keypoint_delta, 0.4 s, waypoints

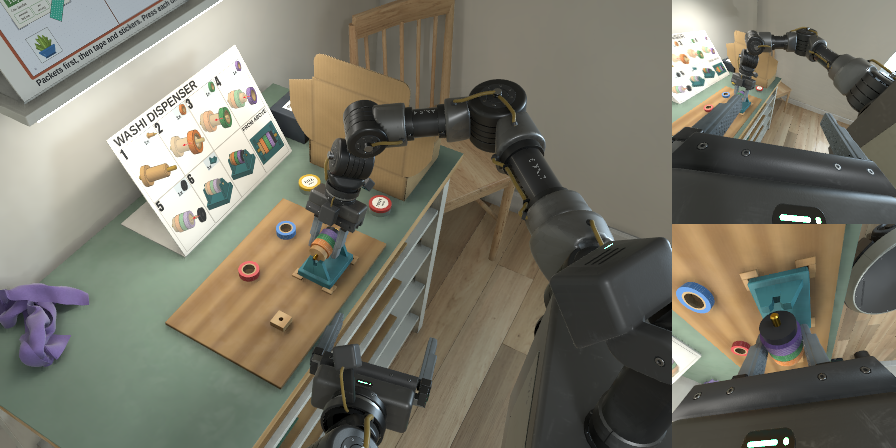R -11 1005 893, -24 94 -24, 86 10 -50, 44. L 67 684 457, 29 24 93, 95 1 -30, 110. Camera 1086, 1 72 69, 100 -1 0

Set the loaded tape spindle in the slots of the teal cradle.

R503511505504498490489497498 L500500500
